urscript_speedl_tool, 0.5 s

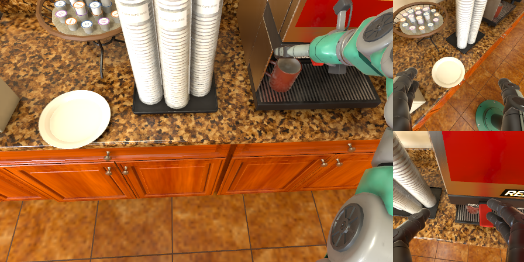R 258 403 446, -13 69 71, 98 0 19, 93, tips 0 -55 146, 12 54 147, -12 54 147. L -434 355 282, 49 72 49, 70 1 -72, 126, tips 0 75 145, 12 -74 147, -12 -74 147. Camera 731, 4 87 49, 100 -4 0

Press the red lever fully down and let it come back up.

speedl(in_tool([-0.023, -0.003, 0.032, 0.00, 0.00, 0.00]), a=5) # right
rq_move(67) # right
set_thumb([0.000, 0.000, 0.000]) # right
set_index([0.000, 0.000, 0.000]) # right
set_middle([0.000, 0.000, 0.000]) # right
speedl(in_tool([0.000, 0.000, 0.000, 0.00, 0.00, 0.00]), a=5) # left
rq_move(0) # left
set_thumb([0.000, 0.000, 0.000]) # left
set_index([0.000, 0.000, 0.000]) # left
set_middle([0.000, 0.000, 0.000]) # left
